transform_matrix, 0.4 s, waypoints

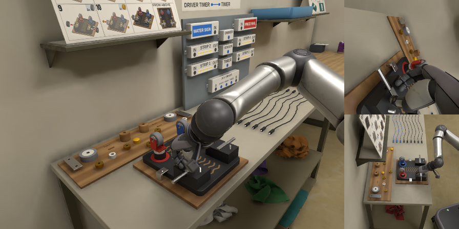R 431 -197 70, -8 -24 -97, 95 -31 0, 18, tips 11 24 105, 19 56 105, 5 54 106, -9 36 47. Base. Camera 250 250 426, 40 -82 -40, -91 -42 -5
matrix: 0.300 0.950 -0.082 0.431 0.919 -0.311 -0.243 -0.197 -0.256 -0.003 -0.967 0.070; gripper: 0.018; thumb: 0.011 0.024 0.105; index: 0.019 0.056 0.105; middle: 0.005 0.054 0.106; ring: -0.009 0.036 0.047
base: 0.000 0.000 0.000

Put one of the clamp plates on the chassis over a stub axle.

matrix: 0.300 0.950 -0.083 0.431 0.919 -0.311 -0.243 -0.197 -0.257 -0.003 -0.966 0.091; gripper: 0.019; thumb: 0.012 0.023 0.105; index: 0.019 0.055 0.106; middle: 0.005 0.055 0.106; ring: -0.009 0.035 0.051
